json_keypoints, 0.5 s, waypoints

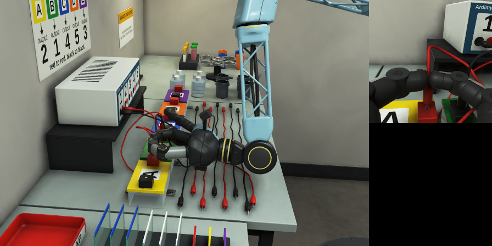R 671 475 125, 97 24 4, 24 -97 0, 0, tips 0 -14 157, 30 125 156, 0 7 159, -30 126 156. Base. Camera 214 1235 550, 39 -83 -39, -90 -44 2
{"arm": {"points": [554.4, 445.4, 119.8, 668.3, 484.2, 124.6, 673.1, 464.8, 124.6], "thumb": [0.0, -13.6, 156.5], "index": [30.3, 125.5, 156.3], "middle": [0.0, 7.4, 159.1], "ring": [-30.3, 126.2, 155.6]}, "base": [0.0, 0.0, 0.000]}

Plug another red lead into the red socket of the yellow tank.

{"arm": {"points": [547.8, 444.2, 115.2, 661.7, 483.1, 119.9, 666.5, 463.7, 119.9], "thumb": [0.0, 2.0, 146.1], "index": [30.3, 127.3, 154.4], "middle": [0.0, -17.2, 140.8], "ring": [-30.3, 126.6, 155.5]}}
